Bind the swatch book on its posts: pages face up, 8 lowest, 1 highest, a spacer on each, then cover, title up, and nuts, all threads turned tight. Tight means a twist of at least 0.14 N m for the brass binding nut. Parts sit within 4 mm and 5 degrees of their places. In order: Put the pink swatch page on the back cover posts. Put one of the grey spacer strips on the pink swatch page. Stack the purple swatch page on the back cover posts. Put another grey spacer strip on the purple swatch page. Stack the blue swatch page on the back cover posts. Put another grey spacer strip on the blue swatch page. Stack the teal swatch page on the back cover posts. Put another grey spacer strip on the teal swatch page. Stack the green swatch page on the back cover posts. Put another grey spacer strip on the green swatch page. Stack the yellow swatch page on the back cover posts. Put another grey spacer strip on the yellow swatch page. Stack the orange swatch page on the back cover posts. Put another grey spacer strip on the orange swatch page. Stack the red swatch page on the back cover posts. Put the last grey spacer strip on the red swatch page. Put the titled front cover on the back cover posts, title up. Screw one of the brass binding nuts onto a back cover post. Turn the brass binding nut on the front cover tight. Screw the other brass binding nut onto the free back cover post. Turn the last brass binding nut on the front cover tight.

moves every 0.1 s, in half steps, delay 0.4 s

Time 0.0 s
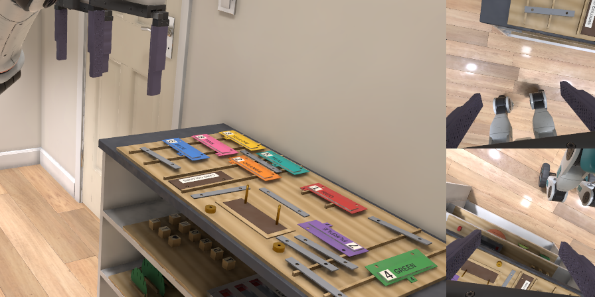C520 R463569501500600500418500557128e445516430 L426584588500600500582500443128e355533606

hold
B500500497
B500500490
B500500480
R501500498 B500500469
L501500498 B500500459
B500500451
L502500499 B500500443
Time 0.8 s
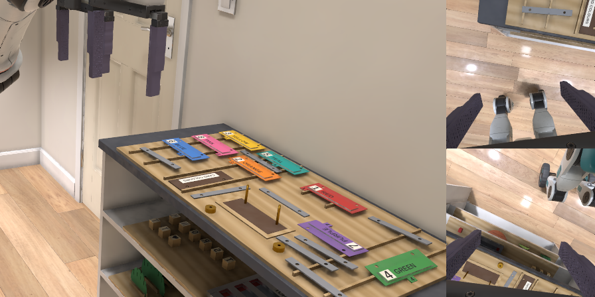C520 R463569499500600500419500559128e444516429 L427584586500600500581500441128e356533606

R501500498 B500500437
L501500498 B500500431
B500500427
R498500499 B500500424
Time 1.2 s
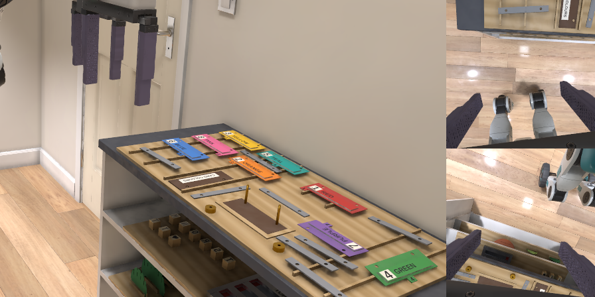C520 R462569484500600500428500569128e434516418 L438584575500600500573500431128e368533605

B500500422
B500500422
B500500423
B500500425
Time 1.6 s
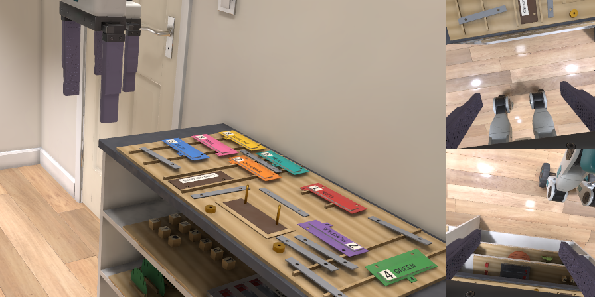C520 R455569461500600500444500583128e414516403 L451584555500600500556500417128e389533599

B500500429
B500500435
B500500441
B500500448
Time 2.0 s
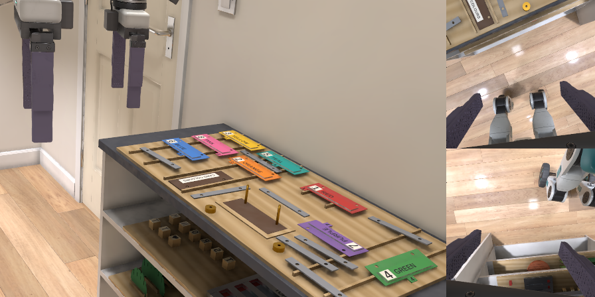C520 R441569438500600500466500594128e388516391 L460584530500600500535500406128e410533588

B500500457
R502500501 L499500502 B500500466
B500500476
B500500486
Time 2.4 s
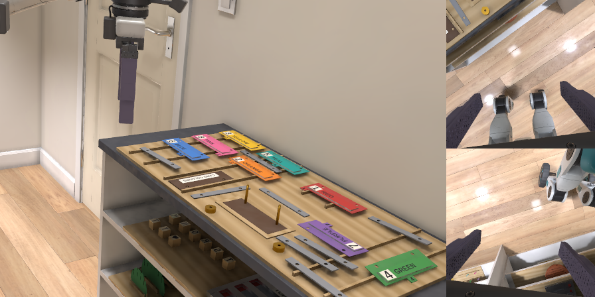C520 R427569422500600500485500599128e364516387 L463584509500600500516500401128e426533574

R501500502 L501500502 B501500496
B504500507
B510500518
B516500528
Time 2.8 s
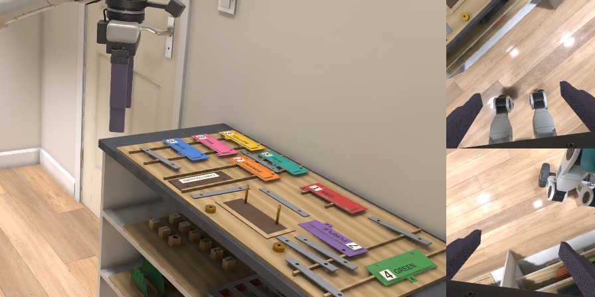C520 R419569416500600500494500600128e352516386 L463584499500600500506500400128e433533566

B522501538
B528501547
R503500503 L501500502 B533502555
B537502562
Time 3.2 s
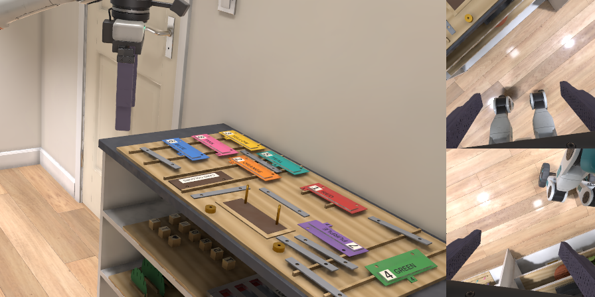C520 R424569418501600500491500600128e356516386 L466584503500600500509500400128e434533568

B540503568
L499500502 B542503573
B544503576
L499500502 B545503578
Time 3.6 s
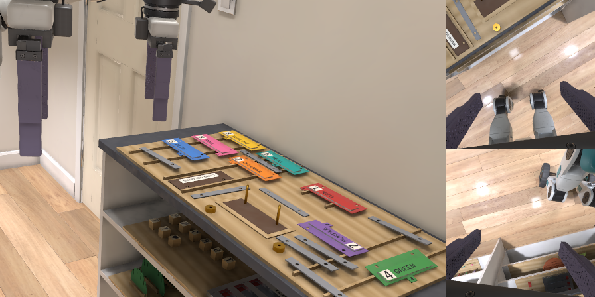C520 R450569432500600500476500597128e384516389 L478584522500600500524500403128e436533580

B545503577
B544503576
B542503573
B540503568
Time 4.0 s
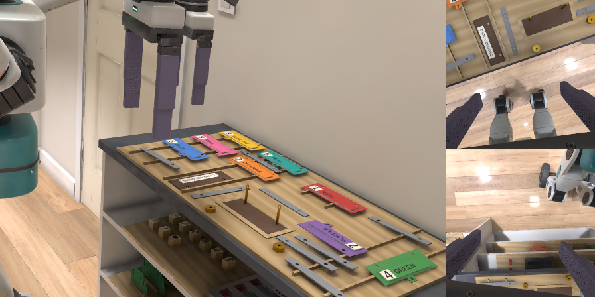C520 R483569459500600500454500589128e427516402 L490584553500600500546500411128e436533600

B537502562
B532502556
B527501548
B522501538
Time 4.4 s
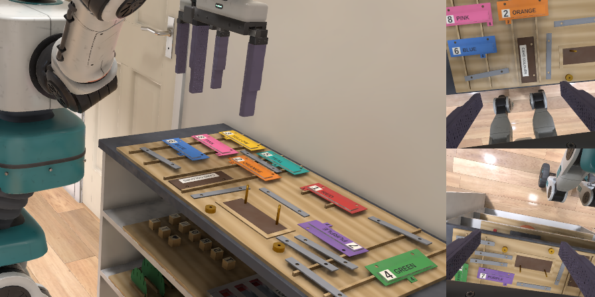C520 R509569494500600500435500576128e468516426 L494584586500600500565500424128e431533620

B517501528
L501500498 B511500518
R499498498 B504500508
R500500494 L501500496
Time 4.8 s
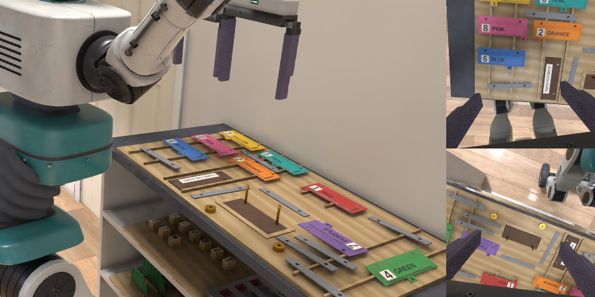C520 R522569521500600500424500565128e495516449 L492584610500600500577500436128e424533634

R499500496
hold
hold
hold
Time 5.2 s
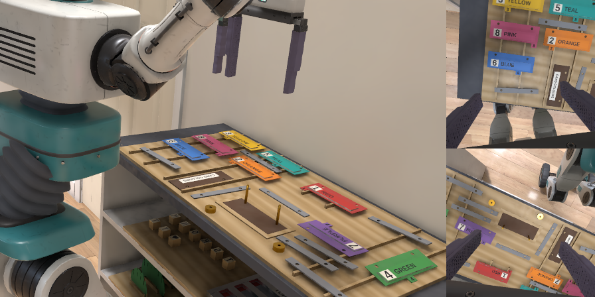C520 R525569529500600500421500561128e503516459 L491584617500600500579500439128e421533639

hold
hold
R502502499
R505508495502500501500
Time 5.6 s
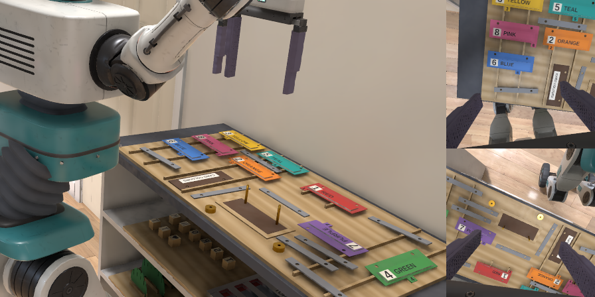C520 R525569529500600500421500561128e503516458 L491584616500600500579500439128e421533638

R508514494505498503500
R510520492507496506500
R513528491509494506500
R512534493509492506500
R512540495509490506500
R510548501511488507500e525558484
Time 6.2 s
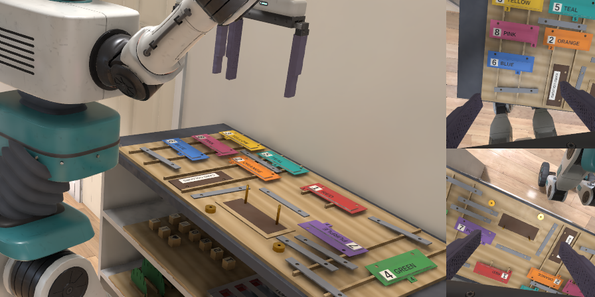C520 R526571528499600502420498561128e504519456 L491584617500600500579500439128e421533638

R506554508512484509500e533570486
R502556515510480509500e537570493
R500558523509474506500e541570501
R494560531509470505500e544568512
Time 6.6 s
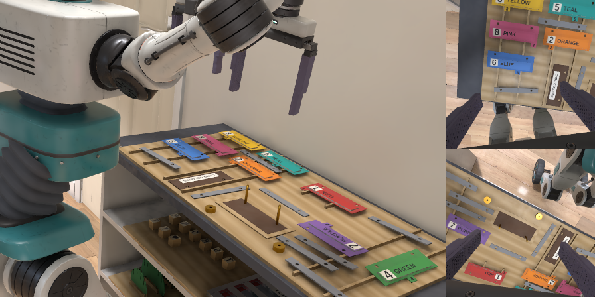C520 R528578526493599509417490555128e507528452 L491584616500600500579500439128e421533638

R490560539510466503500e546568521
R486556546508464502500e549558532
R480552551504460499500e553548541
R478548550503458495500e552542547
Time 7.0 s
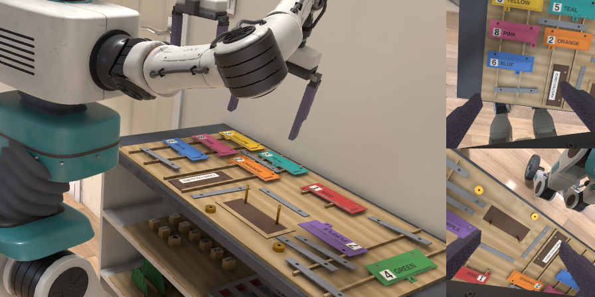C520 R529590530485598516411480540128e515544450 L491584616500600500579500439128e421533638

R478542550504456493500e548532552
R477536548503456490500e543522555
R478530542501458488500e540514558
R484526537500460485500e533500554 Le500498500
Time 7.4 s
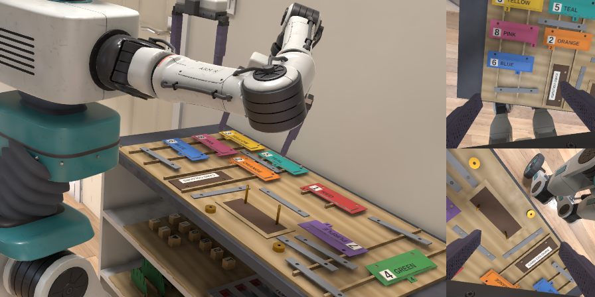C520 R526603539478596516404476513128e526557457 L491584617500600500579500439128e421533638

R487524532498462485500e527492553
R492520529496460482500e526484557
R494516523496466484500e521480547 Le500498500
R496512515496474484500e515480537
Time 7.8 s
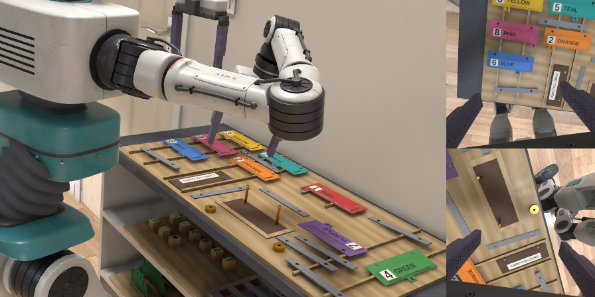C520 R521611550481598510404483480128e536562470 L491584616500600500579500439128e421533638

R501508511497478487500e510484534
R502506509496482491500e508486525
R502504507498488493500e505490520
R501502504499492496500
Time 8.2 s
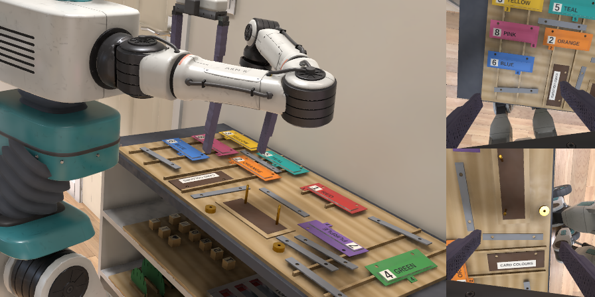C520 R519616556491599503412493454128e542559481 L491584617500600500579500439128e421533638

hold
hold
R499500502500500500460 L499502502
R499502510500500500460 L493504504
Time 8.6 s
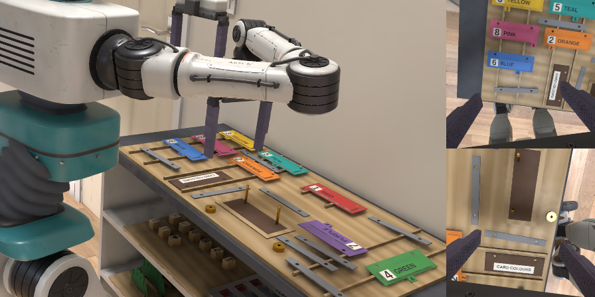C520 R519617558499600500419499442128e544556487 L491584617500600500579500439128e421533638

R497504526500500500460 L480512511
R492510562500500500460e515486568 L455526527
R487516596501500498460e517482606 L431540542
R485516618501500498460e510482627 L415550554
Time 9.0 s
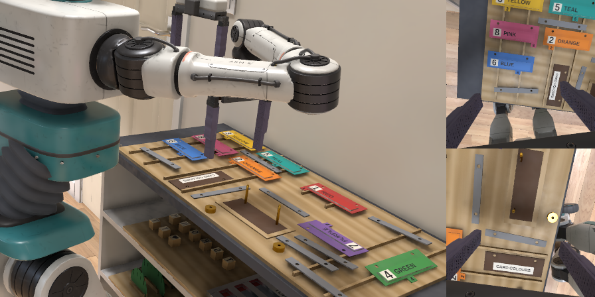C520 R519618559500600500420500441127e544556488 L491584617500600500579500439128e421533638

R483518624500500500460 L408554556
R483520626502500501469 L406556556
R482520628 L406554556
R484520628 L406554556
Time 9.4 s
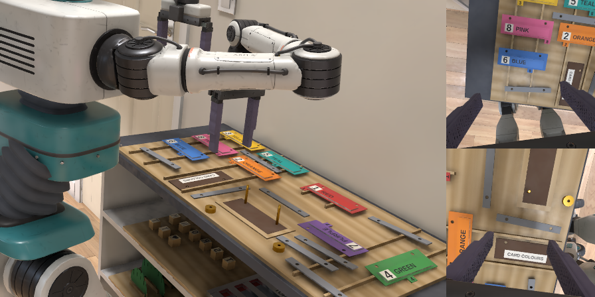C520 R517620574500600499420500440078e547554502 L480591623501600500579500439128e412535646

R485524626 L409554554
R483536626e450518609 L419548547
R483546626e438520608 L436538539
R487554612 L460524525
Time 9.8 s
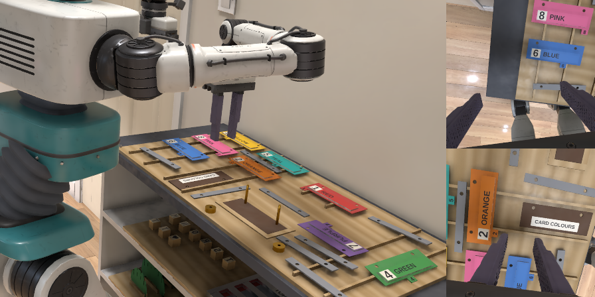C520 R513625602500600499420499441036e544553531 L459603636501600500579499439128e390544657

R490554592 L483510510
R497538559
R499520527 L500500500
R502506509502502499500
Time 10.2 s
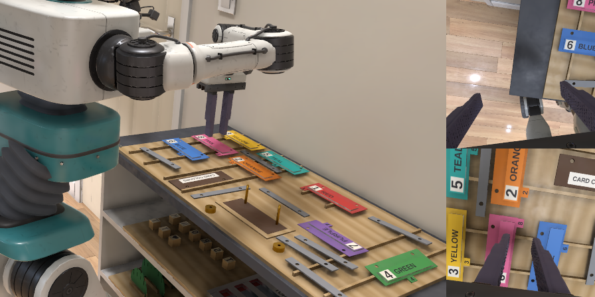C520 R509633629500600499420499441036e533557556 L442613645501600500579499439128e370551660

hold
hold
hold
hold
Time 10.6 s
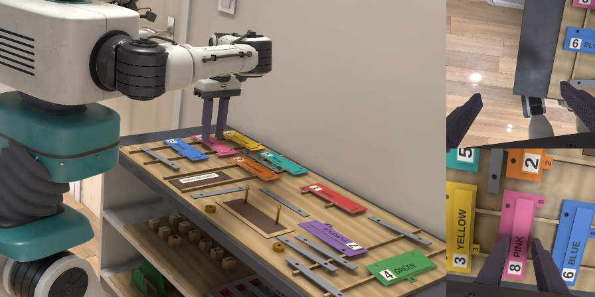C520 R508640640500600500420500441036e523563567 L441614646500600500579500439128e368552660

R500506500
R500512500
R502516501
R502516501
R500512500
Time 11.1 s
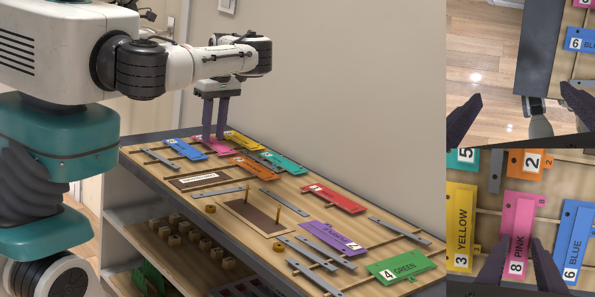C520 R508640640500600500419500441036e523563567 L441614646500600500579500439128e368552660

R500506500
R500502500
hold
hold
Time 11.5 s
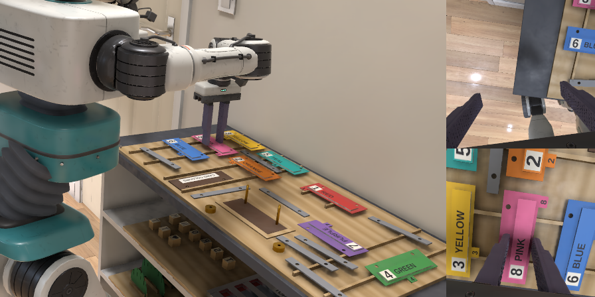C520 R508643640500600500419500441036e523565568 L441614646500600500579500439128e368552660

R500500500500498500486
hold
hold
hold
hold
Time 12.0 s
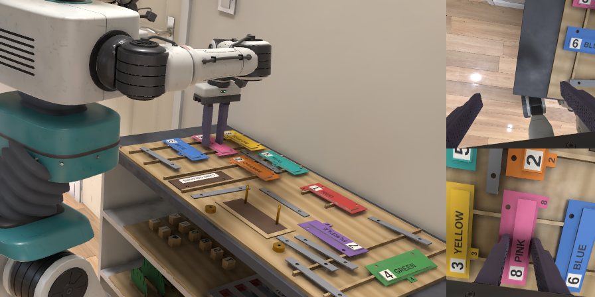C520 R508644640500600500419500441036e523565567 L441614646500600500579500439128e368552660

hold
R501494498500500500492
R501482496
R504462478
R512440449
R520440418e558456429
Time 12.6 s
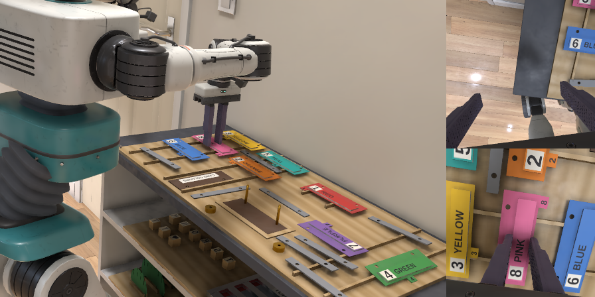C520 R508644640500600500420500440027e523565567 L441614646500600500579500439128e368552660

R525460393
R526482379
R527494375
R528500373
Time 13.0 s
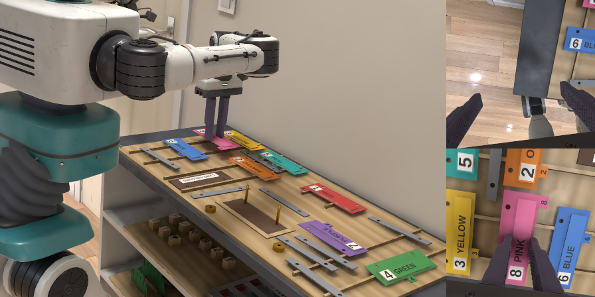C520 R509636635501600501420501440027e528561562 L441614646500600500579500439128e368552660

R528502373e534498381
R528500373e522496380
R528500373
R528502373
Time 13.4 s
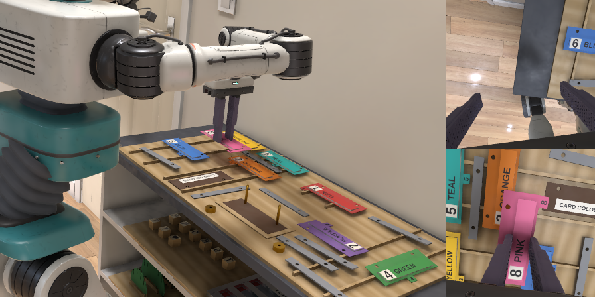C520 R515630610501600501420501440027e542556539 L441614646500600500579500439128e368552660

R530502373
R528502373
R528502373
R527506383
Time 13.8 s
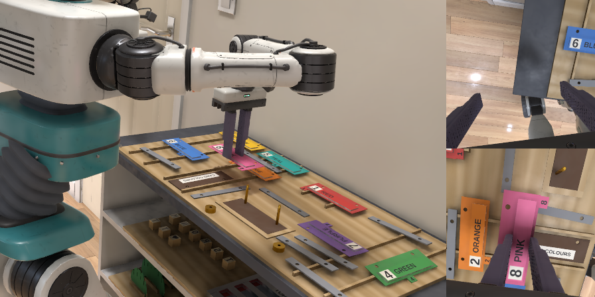C520 R521630582501600501420501440027e547556512 L441614646500600500579500439128e368552660

R524510397
R516512424
R509508459
R504504485
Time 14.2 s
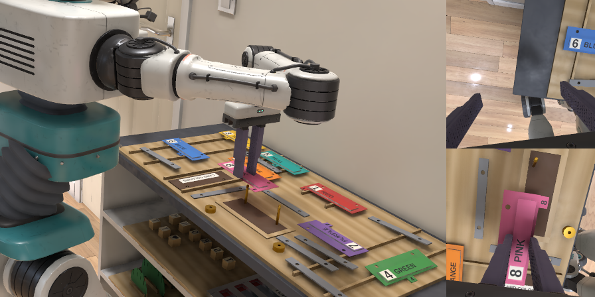C520 R527630555500600501420501440027e542561480 L441614646500600500579500439128e368552660

hold
hold
hold
hold
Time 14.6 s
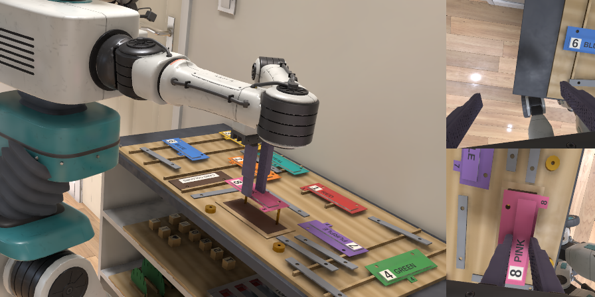C520 R531632538500600501420501440027e532564463 L441614646500600500579500439128e368552660

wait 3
R500500500501500498500
R502500501503500497500
R502502501503500497500
R502506501
R500510500
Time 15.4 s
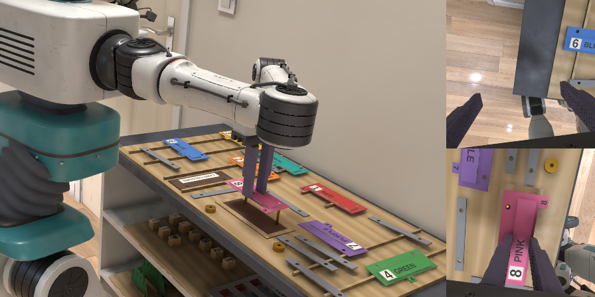C520 R531633538500600500420500440027e531564463 L441614646500600500579500439128e368552660

R500512500
R500512500
R500512500
R500512500
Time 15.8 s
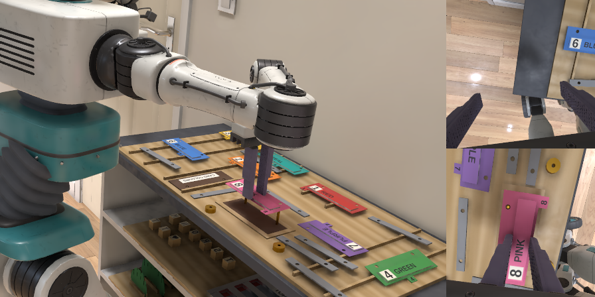C520 R532633538502600502420503440027e531564462 L441614646500600500579500439128e368552660

R500510500
R500510500
R500512500
R500512500
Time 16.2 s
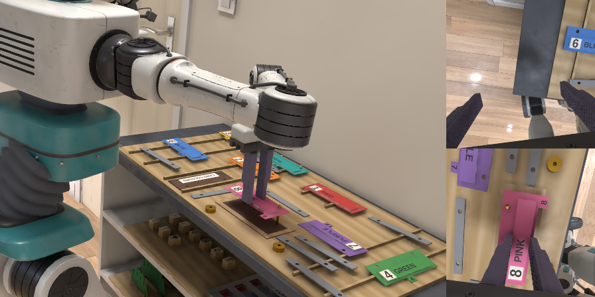C520 R532636538502600501420503440027e531564462 L441614646500600500579500439128e368552660

R500510500
R500510500
R500512500
R500512500
